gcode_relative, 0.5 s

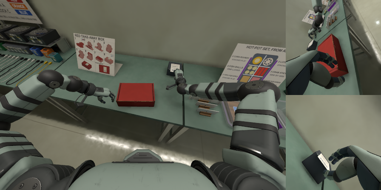R 685 -249 924, 67 -11 -73, 74 -2 68, 27, tips 13 20 105, 20 59 105, 5 59 105, -8 34 55. L 431 207 952, 1 0 -100, -35 94 -1, 35, tips 13 -16 104, 20 -63 105, 5 -63 105, -9 -33 55. Base. Head 0 54. Camera 128 0 1433, 59 0 -81, 0 -100 0

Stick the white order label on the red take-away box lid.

T1 G91 G1 X23.2 Y-7.8 Z-22.2 A2.3 B-11.4 C-8.0 S26.3
T2 G91 G1 X0.4 Y0.4 Z-0.2 A0.0 B0.0 C0.0 S35.1
